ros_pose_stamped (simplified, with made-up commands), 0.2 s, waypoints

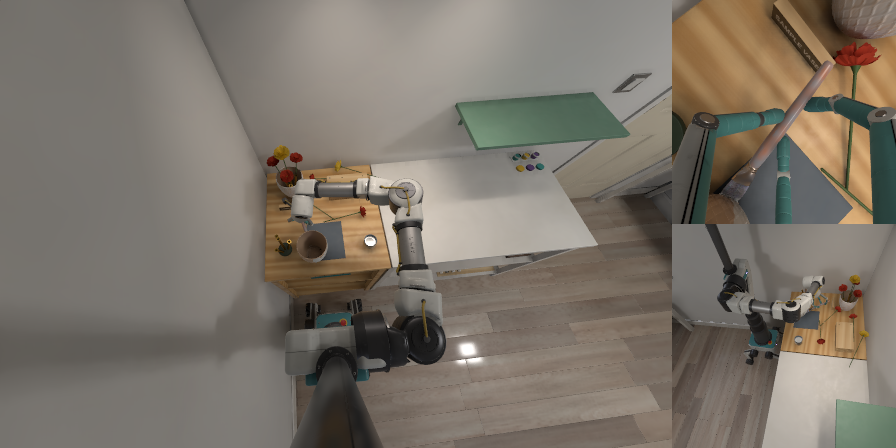R 569 132 874, 34 16 -93, 38 -92 -2, 30, tips 0 -5 198, 25 15 199, -26 14 200. Base. Camera 71 -8 1856, 42 -3 -91, -8 -100 0
pose: {position: {x: 0.5692, y: 0.1324, z: 0.8736}, orientation: {x: -0.963, y: -0.189, z: -0.184, w: 0.049}}
gripper: {position: 0.0297}
thumb: {thumb_x: 0.0000, thumb_y: -0.0054, thumb_z: 0.1983}
index: {index_x: 0.0251, index_y: 0.0146, index_z: 0.1994}
middle: {middle_x: -0.0258, middle_y: 0.0141, middle_z: 0.2001}
base: {forward: 0.0000, left: 0.0000, turn_left: 0.000}

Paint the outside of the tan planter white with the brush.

pose: {position: {x: 0.5732, y: 0.1340, z: 0.9041}, orientation: {x: -0.959, y: -0.189, z: -0.205, w: 0.053}}
gripper: {position: 0.0275}
thumb: {thumb_x: 0.0000, thumb_y: 0.0123, thumb_z: 0.1907}
index: {index_x: 0.0232, index_y: 0.0013, index_z: 0.1972}
middle: {middle_x: -0.0246, middle_y: 0.0008, middle_z: 0.1981}
base: {forward: 0.0000, left: -0.0001, turn_left: 0.000}
